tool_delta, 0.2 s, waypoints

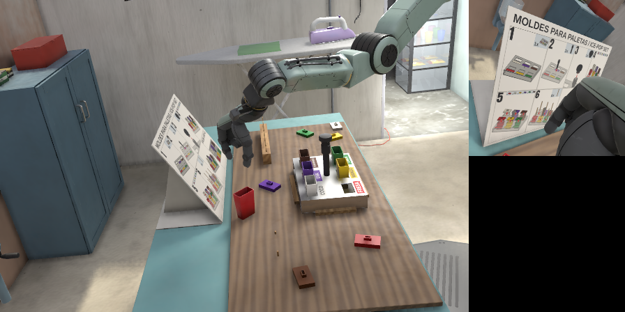R -56 528 1072, 0 100 0, -64 0 77, 32, tips 19 21 148, 20 92 150, 8 52 89, -13 49 79. Base. Camera 724, -5 44 90, 99 12 0

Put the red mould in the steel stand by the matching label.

R499500520500500500501t500500500i499499500m500500500r500500500 B500500500
